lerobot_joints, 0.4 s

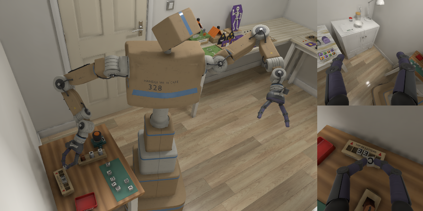R joints -28 66 -30 113 29 -58 173, 283 -548 85, 52 -48 -71, -68 -73 0, 12, tips 0 -14 146, 0 15 146. L joints 40 127 -55 124 -3 18 -155, 378 467 455, 81 -32 -50, -23 -95 23, 126, tips 0 75 146, 0 -74 147. Torso joints 625. Base. Camera 1097 -245 1229, -73 15 -66, 14 99 7
{"right_j1.pos": -27.8, "right_j2.pos": 66.4, "right_j3.pos": -30.0, "right_j4.pos": 112.8, "right_j5.pos": 29.1, "right_j6.pos": -57.6, "right_j7.pos": 173.2, "right_grip.pos": 10, "right_thumb_x.pos": 0.0, "right_thumb_y.pos": -13.9, "right_thumb_z.pos": 145.5, "right_index_x.pos": 0.0, "right_index_y.pos": 14.9, "right_index_z.pos": 146.5, "left_j1.pos": 39.6, "left_j2.pos": 126.6, "left_j3.pos": -54.8, "left_j4.pos": 124.4, "left_j5.pos": -3.3, "left_j6.pos": 17.8, "left_j7.pos": -154.7, "left_grip.pos": 100, "left_thumb_x.pos": 0.0, "left_thumb_y.pos": 74.6, "left_thumb_z.pos": 146.0, "left_index_x.pos": 0.0, "left_index_y.pos": -74.1, "left_index_z.pos": 146.5, "t1.pos": 625.4, "forward.pos": 0.0, "left.pos": 0.0, "turn_left.pos": 0.0}

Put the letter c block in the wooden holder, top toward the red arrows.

{"right_j1.pos": -20.5, "right_j2.pos": 49.1, "right_j3.pos": -19.9, "right_j4.pos": 103.3, "right_j5.pos": 31.4, "right_j6.pos": -68.8, "right_j7.pos": 163.7, "right_grip.pos": 0, "right_thumb_x.pos": 0.0, "right_thumb_y.pos": -0.4, "right_thumb_z.pos": 139.9, "right_index_x.pos": 0.0, "right_index_y.pos": -6.5, "right_index_z.pos": 137.0, "left_j1.pos": 39.6, "left_j2.pos": 126.5, "left_j3.pos": -54.8, "left_j4.pos": 124.4, "left_j5.pos": -3.3, "left_j6.pos": 17.8, "left_j7.pos": -154.7, "left_grip.pos": 100, "left_thumb_x.pos": 0.0, "left_thumb_y.pos": 74.6, "left_thumb_z.pos": 146.0, "left_index_x.pos": 0.0, "left_index_y.pos": -74.1, "left_index_z.pos": 146.5, "t1.pos": 625.7, "forward.pos": 0.0, "left.pos": 0.0, "turn_left.pos": 0.0}
